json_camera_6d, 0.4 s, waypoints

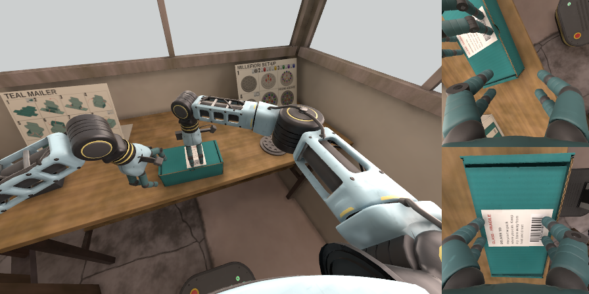R -106 23 604, -1 66 75, 25 73 -64, 89, tips 18 -56 129, 19 49 131, -19 54 130, -19 -60 128. L -216 74 479, 12 42 90, -19 90 -39, 69, tips 18 43 131, 19 -43 131, -19 -42 131, -19 43 131. Base. Camera 1351, 0 -69 -73
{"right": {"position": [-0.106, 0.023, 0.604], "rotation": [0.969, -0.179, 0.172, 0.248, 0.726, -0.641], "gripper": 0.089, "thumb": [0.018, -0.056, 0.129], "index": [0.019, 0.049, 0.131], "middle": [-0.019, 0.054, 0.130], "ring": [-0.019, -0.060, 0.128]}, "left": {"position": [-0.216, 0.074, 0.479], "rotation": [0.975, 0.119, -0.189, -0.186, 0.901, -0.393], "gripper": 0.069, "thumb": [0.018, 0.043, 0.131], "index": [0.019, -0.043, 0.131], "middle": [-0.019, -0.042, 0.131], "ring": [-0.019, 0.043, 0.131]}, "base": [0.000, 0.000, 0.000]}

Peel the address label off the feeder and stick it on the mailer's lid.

{"right": {"position": [-0.106, 0.024, 0.604], "rotation": [0.969, -0.179, 0.173, 0.248, 0.726, -0.641], "gripper": 0.080, "thumb": [0.019, -0.048, 0.131], "index": [0.019, 0.048, 0.131], "middle": [-0.019, 0.049, 0.130], "ring": [-0.019, -0.048, 0.131]}, "left": {"position": [-0.249, 0.072, 0.468], "rotation": [0.976, 0.105, -0.192, -0.190, 0.839, -0.509], "gripper": 0.070, "thumb": [0.018, 0.043, 0.131], "index": [0.019, -0.043, 0.132], "middle": [-0.019, -0.043, 0.131], "ring": [-0.019, 0.043, 0.131]}, "base": [0.000, 0.000, 0.000]}
